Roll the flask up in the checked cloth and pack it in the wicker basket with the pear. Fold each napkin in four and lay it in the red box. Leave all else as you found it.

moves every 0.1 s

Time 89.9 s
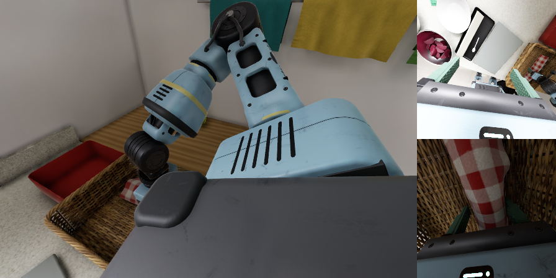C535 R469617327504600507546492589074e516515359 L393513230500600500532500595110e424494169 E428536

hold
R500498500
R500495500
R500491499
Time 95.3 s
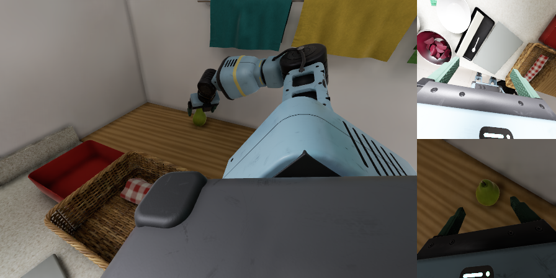C535 R491601439482582554595500531098e556533360 L393513230500600500532500595110e424494169 E428536

R500499500
hold
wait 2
R499504503
R498509506500500500497
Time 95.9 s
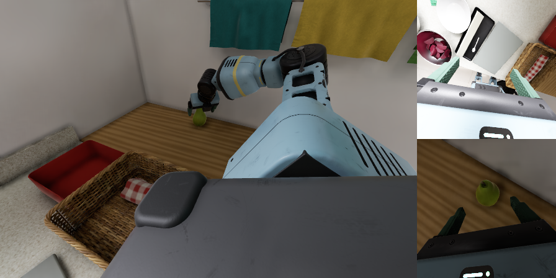C535 R491601439482582554595500531098e555533360 L393513230500600500532500595110e424494169 E428536

R497514509
R497517511500500500497
R497519512
R497519513
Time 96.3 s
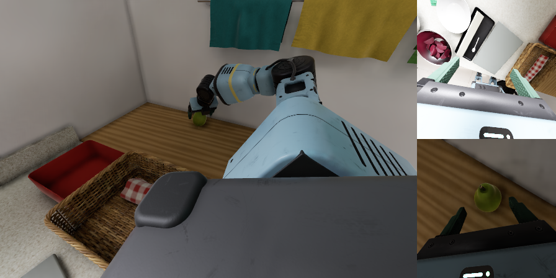C535 R490608444482582554595500531092e552540363 L393513230500600500532500595110e424494169 E428536

R497518512
R497517511501500500497
R497514510
R498511508
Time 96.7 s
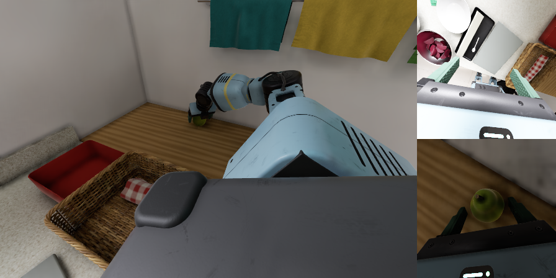C535 R488616449482582554595500531089e548549364 L393513230500600500532500595110e424494169 E428536

R499507506
R499505503
hold
hold
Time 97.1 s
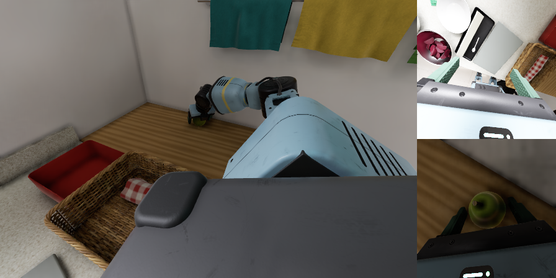C535 R488618451482582555595500531089e546552365 L393513230500600500532500595110e424494169 E428536

R500500500
R500500501500500500497
hold
R500500500500500500497
